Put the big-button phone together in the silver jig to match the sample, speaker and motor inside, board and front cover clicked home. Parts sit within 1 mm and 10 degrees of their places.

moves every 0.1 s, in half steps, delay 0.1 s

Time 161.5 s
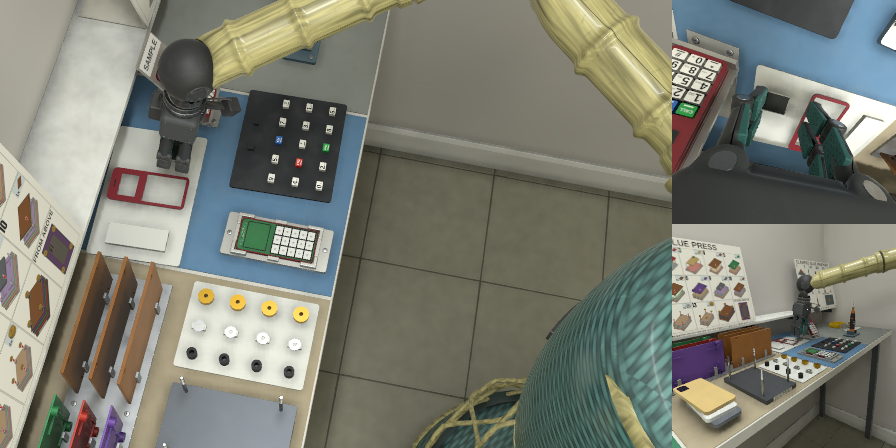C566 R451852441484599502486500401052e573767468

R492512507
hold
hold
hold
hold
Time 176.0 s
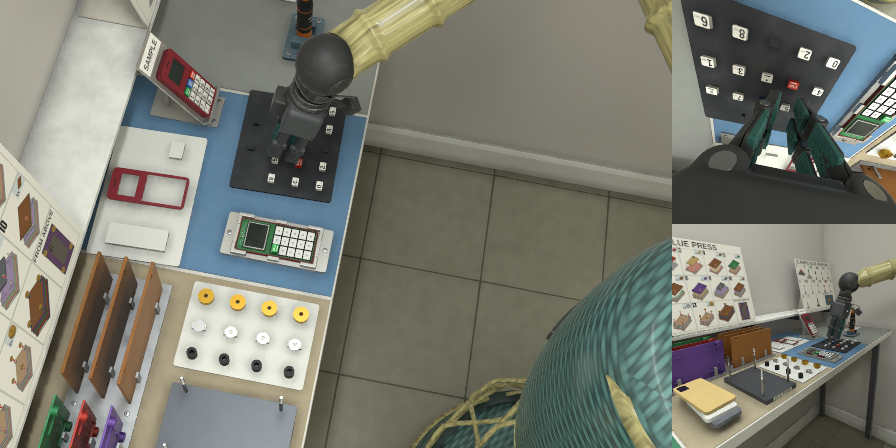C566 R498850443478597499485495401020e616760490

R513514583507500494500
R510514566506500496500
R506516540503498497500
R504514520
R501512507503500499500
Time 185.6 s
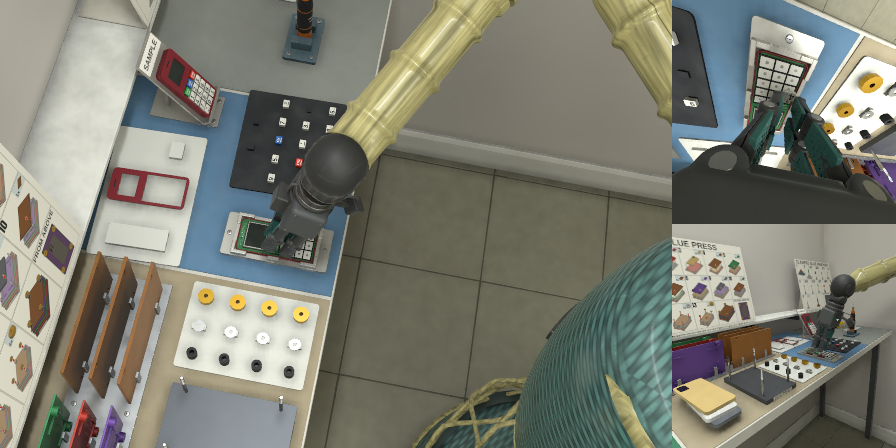C566 R497852398468594492485487402013e597762483

hold
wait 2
R500504500
R500508500
R498508499
R498506499
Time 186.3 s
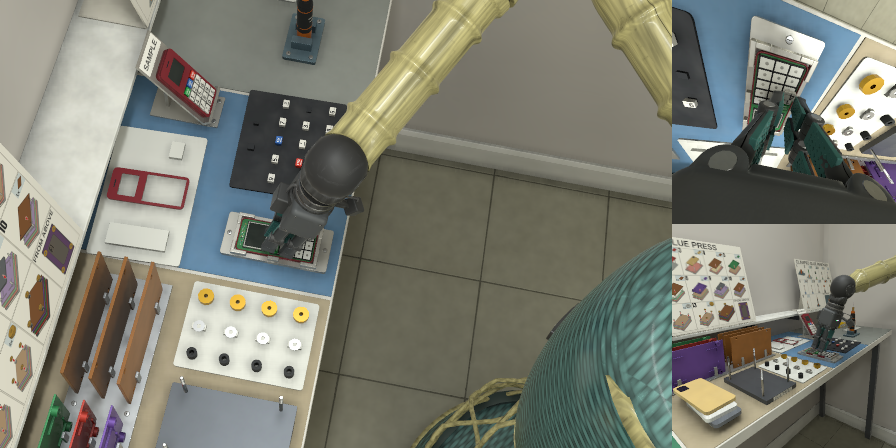C566 R497852398468594492485487402013e597762483

R500504500
R502504501
R502502501499500502500
R502500501
hold
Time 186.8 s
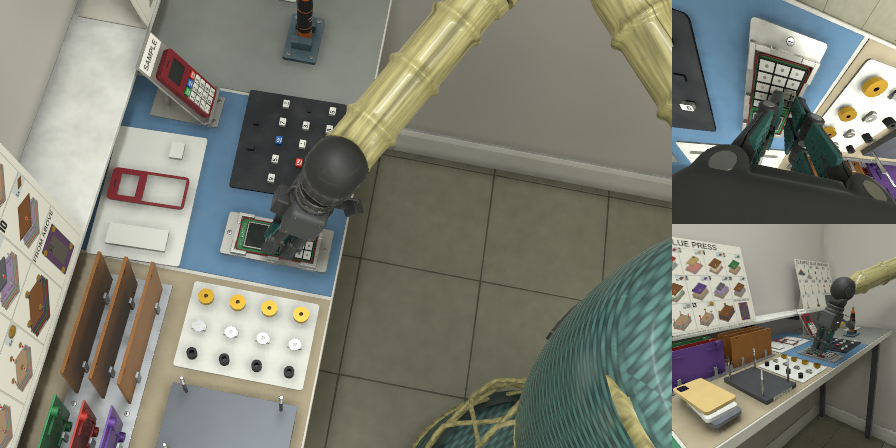C566 R497854398468594492485487402013e597763483

hold
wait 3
R500500500500500500510
R500500500500500500507
hold
hold
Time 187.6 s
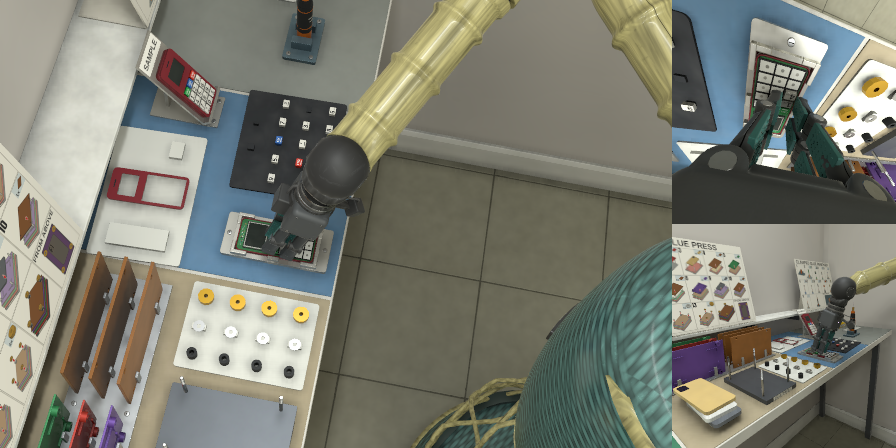C566 R497854398467594492485487402020e597763483

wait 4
R500492504501500498500
R499484513e504494500
R495480535503500497500e518490508
R494482563504500495500e526486510
R490486590505500494500e537484515
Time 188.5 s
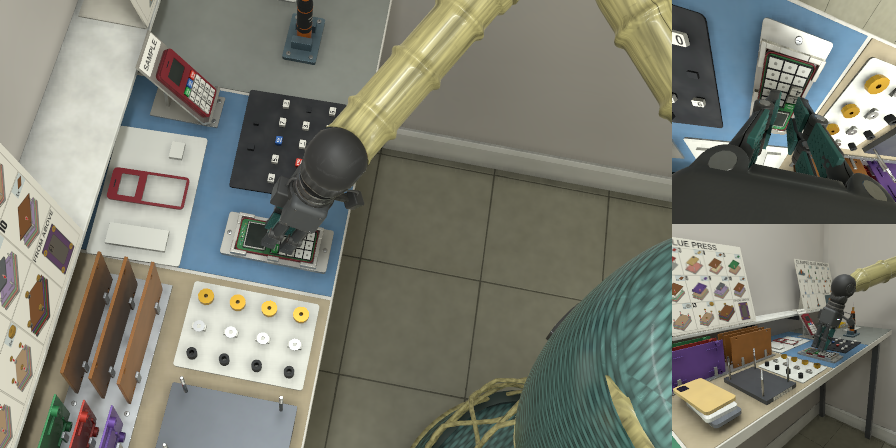C566 R497850404469595494485489402020e601760484

R488492611506498492500e539490515
R486498625507498490500e537494515
R485506631507500490500
R486510625509500491500
R487512617509500491500
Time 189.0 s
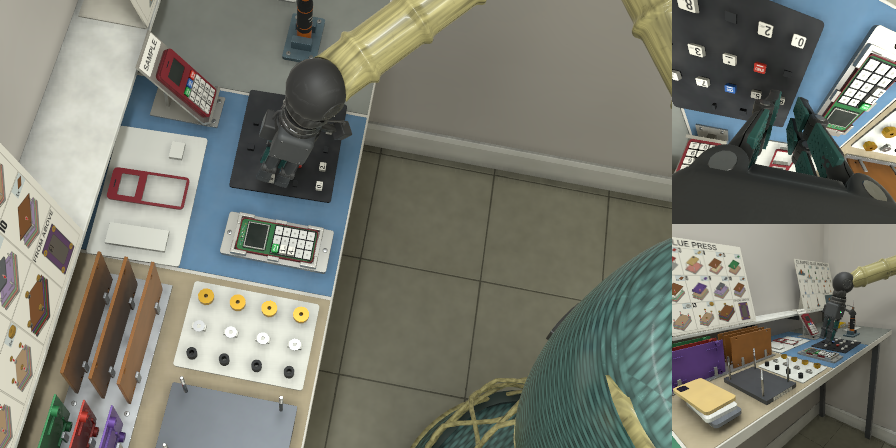C566 R493850435477597498485495401020e610759488

R490516596508500493500
R492518577505500494500
R494518548
R497516525503500499500
R499512508
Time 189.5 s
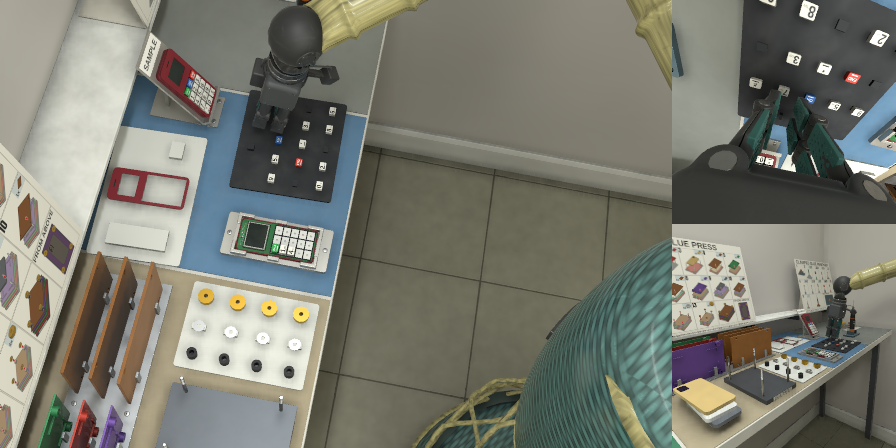C566 R491854456483598502485499401020e610761488

R499510502
hold
hold
hold
hold
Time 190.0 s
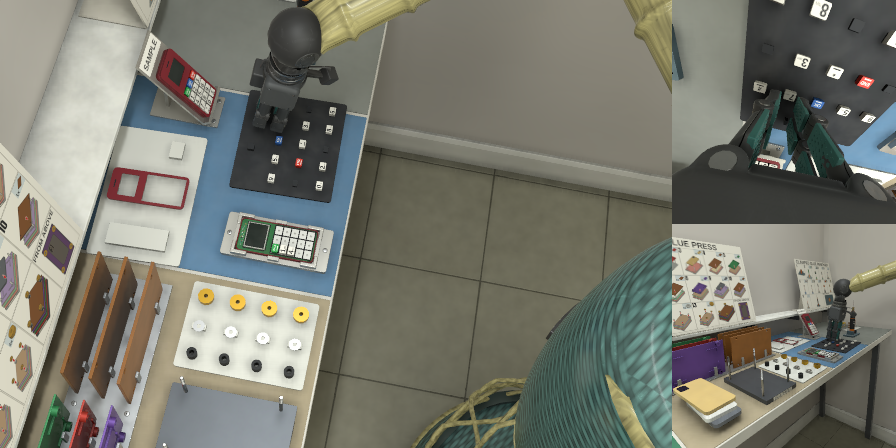C566 R491856457483598503485500401020e610762488

hold
R500500500501500498487
hold
hold
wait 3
R499498497
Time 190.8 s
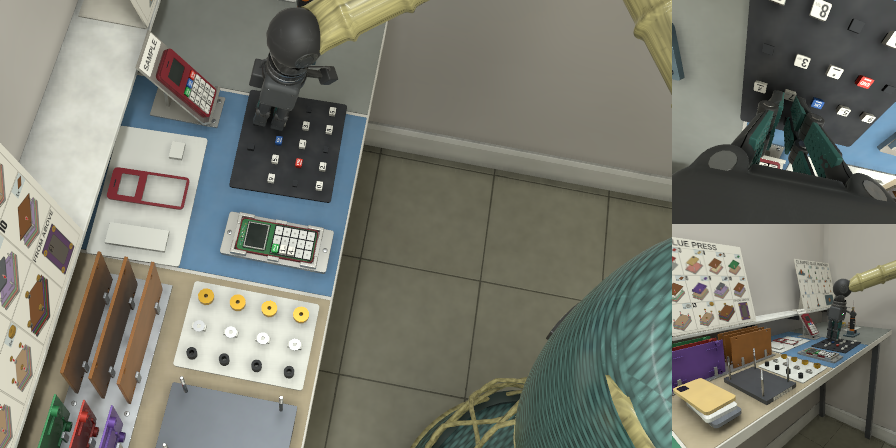C566 R491856457483599503485500401013e610761488

R501492494499500502500
R503486484e505502502
R506478461498500504500
R509476436498500505500
R512476409495500506500
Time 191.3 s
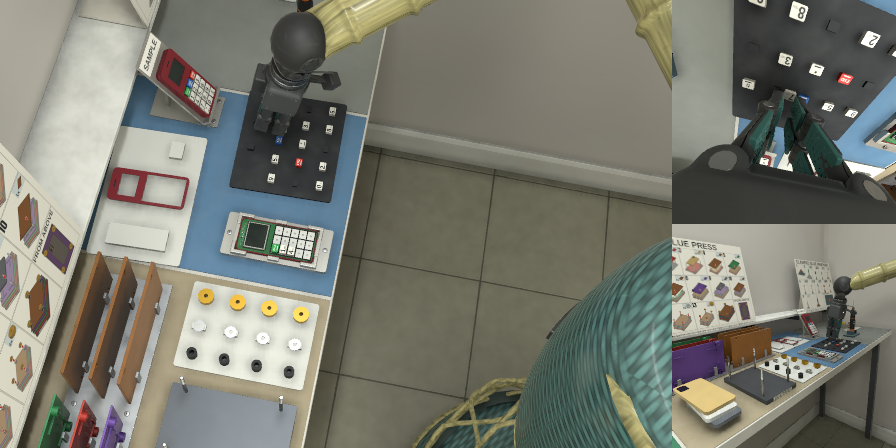C566 R492852449480598502485499401013e611760488

R517480389492500507500
R519486375492500507500
R520490367491500509500e479502493
R521494369491500509500e474508490
R519500379492500507500e466508487
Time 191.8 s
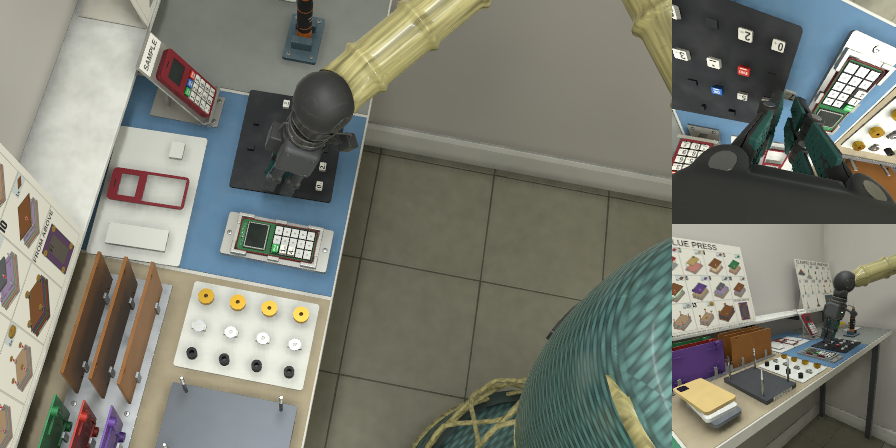C566 R497849419473596497485493401013e607758487

R515506399495500506500e463510485
R512512420495500506500
R508514449
R505514474497500503500
R502508490
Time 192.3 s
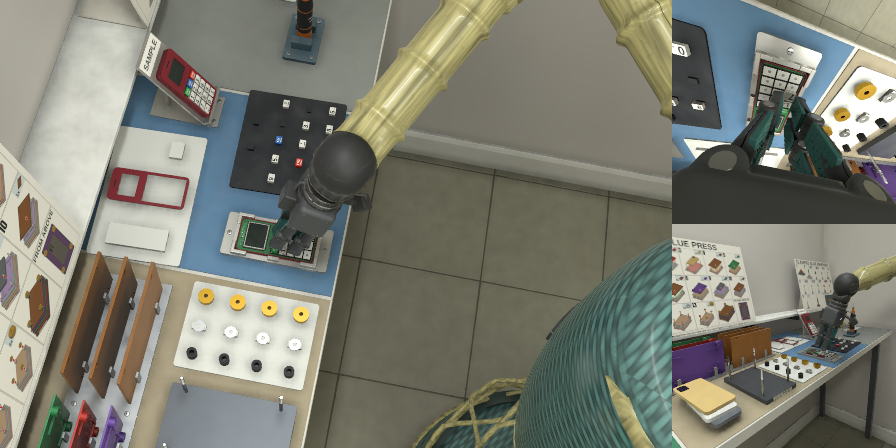C566 R500851398468594493485488402013e599761484

hold
hold
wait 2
R497504501
R497506501500502500500
R498508499
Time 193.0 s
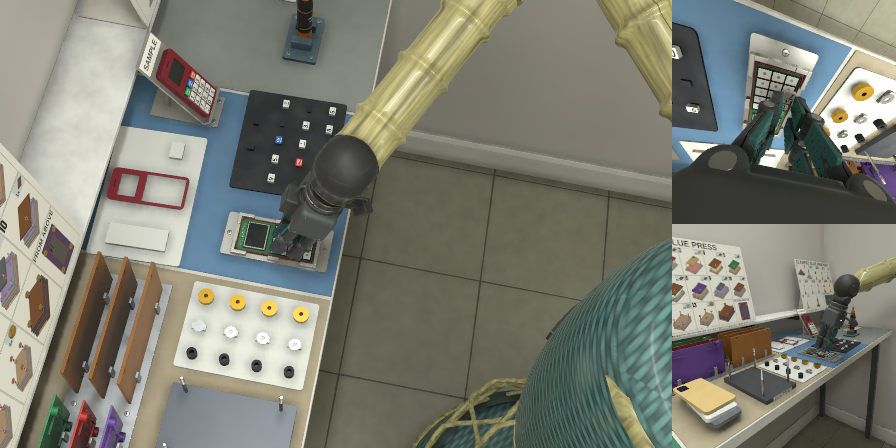C566 R500852397468594492485487402013e598762484

R500506500
R500506500
hold
R503502499
R504500502
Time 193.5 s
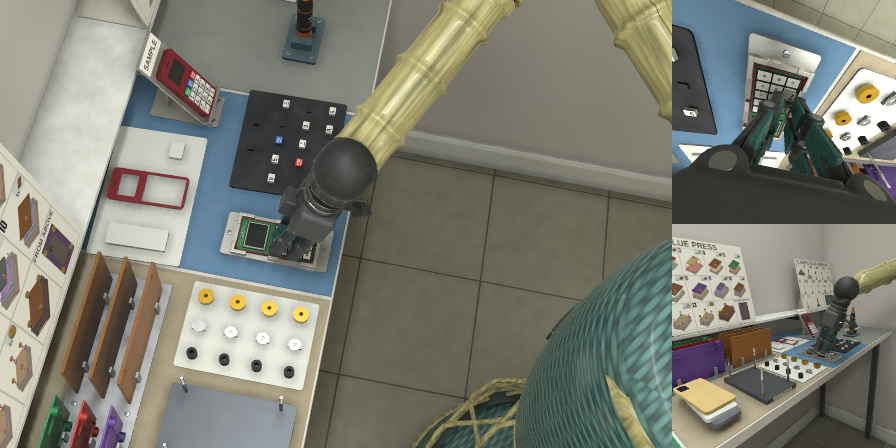C566 R500854398468594493485487402013e598762483

hold
hold
hold
hold
hold
R500500500500500500510
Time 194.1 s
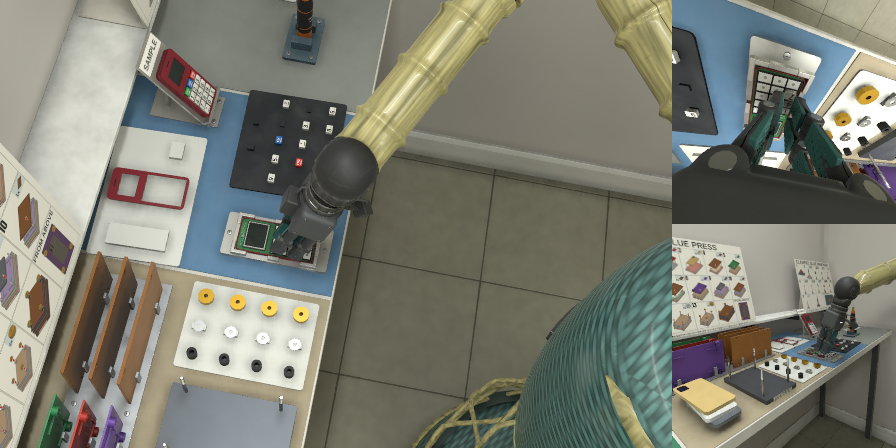C566 R500854398468594493485487402013e599762484

R501500498500500500507
hold
hold
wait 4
R499490506501500498500
R499482517503500497500
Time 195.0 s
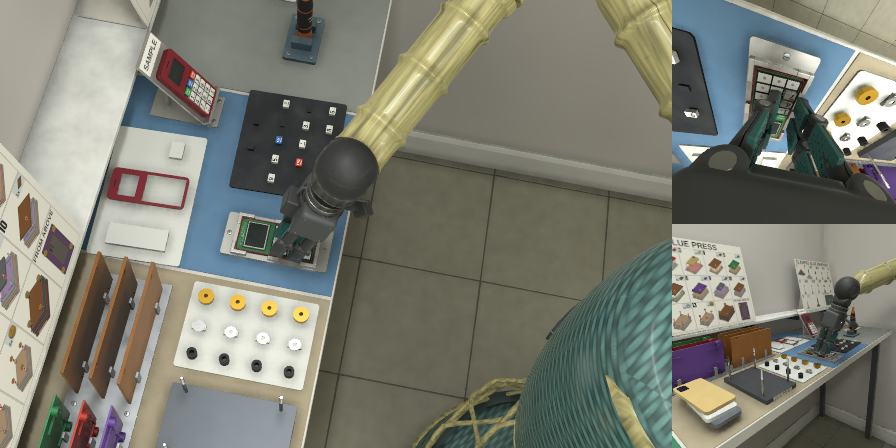C566 R500854398468594493485487402020e599762484

R498478543504500495500e521484507
R499480572505498494500e537484515
R498488602506498492500e544482515
R498498617507498490500e544488515
R497506624508500488500e538494513
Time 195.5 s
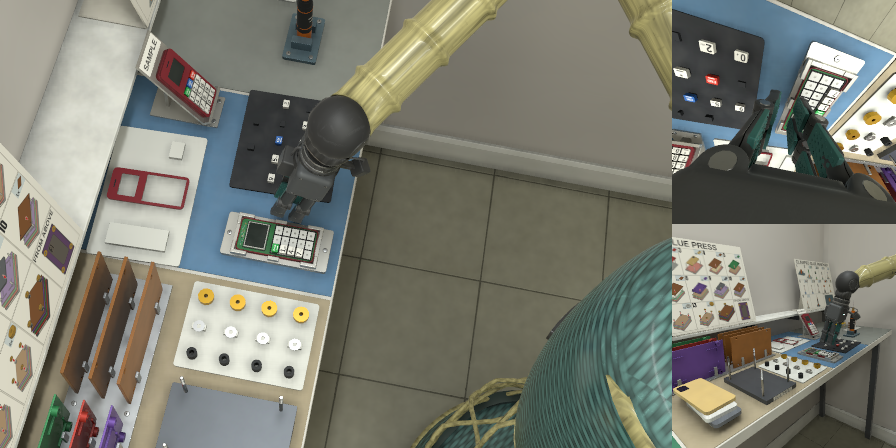C566 R500849419474597497485493401020e608758487

R497512624509500489500e534502513
R497516608509500491500e523504508
R498520587506500492500
R497520556505500494500
R498516530
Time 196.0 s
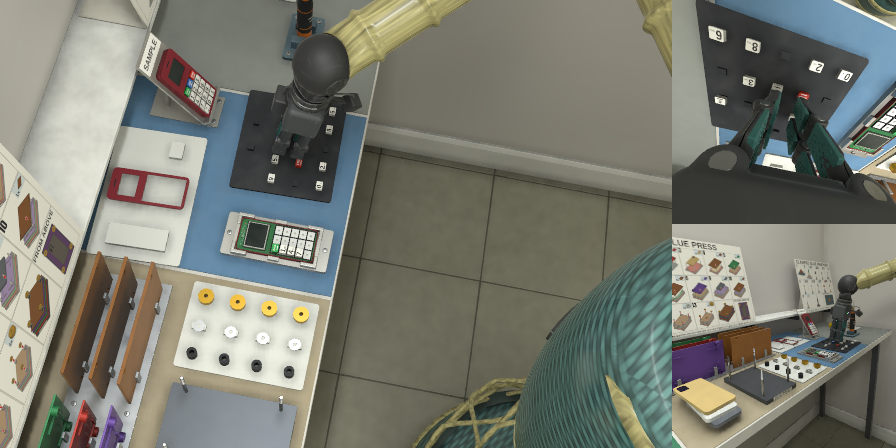C566 R500853444482598502485499401020e614758489

R500514509503500499500
R499512502
hold
hold
hold
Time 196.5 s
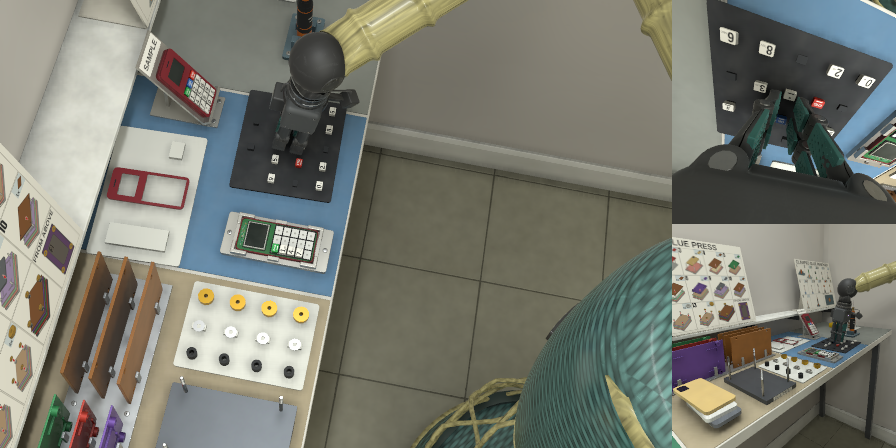C566 R499856447483599503485501401020e613760489

hold
R501500498
hold
hold
hold
R500500500500500500487
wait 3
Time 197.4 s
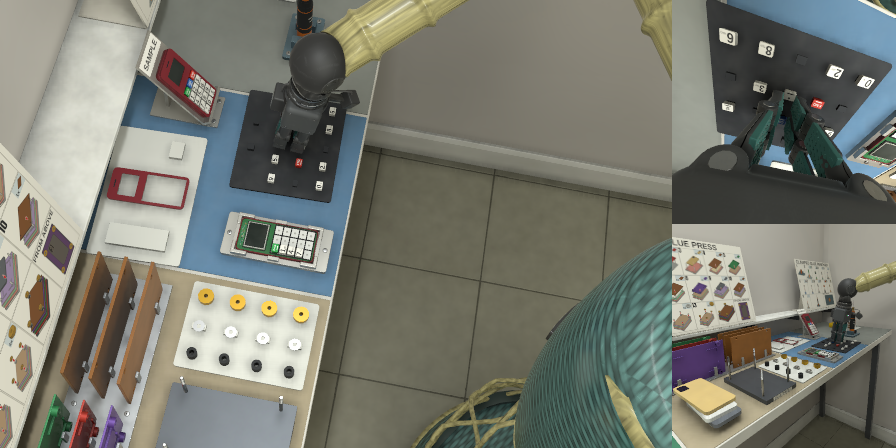C566 R500856447483599503485501401013e613760489

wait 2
R500494496
R500486489499500502500
R502478470498500504500
R504472443496500505500
R506472413495500506500e489490495
